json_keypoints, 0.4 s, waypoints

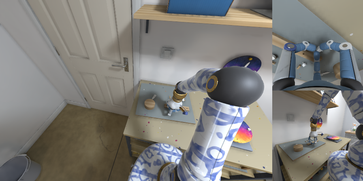R 457 23 26, 0 0 -100, -18 98 0, 13, tips 0 -13 131, 14 6 132, -14 5 132. Base. Camera 16 171 685, 65 17 -74, 25 -97 0
{"arm": {"points": [457.6, 23.2, 145.8, 460.2, 6.8, 25.8, 454.4, 39.2, 25.7], "thumb": [0.0, -13.3, 130.6], "index": [14.3, 6.3, 132.2], "middle": [-13.7, 5.0, 131.8]}, "base": [0.0, 0.0, 0.000]}

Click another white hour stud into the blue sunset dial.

{"arm": {"points": [458.0, 22.5, 153.8, 459.4, 12.5, 33.8, 455.8, 32.2, 33.8], "thumb": [0.0, -12.5, 130.6], "index": [8.4, 5.1, 129.1], "middle": [-7.7, 5.0, 128.8]}}
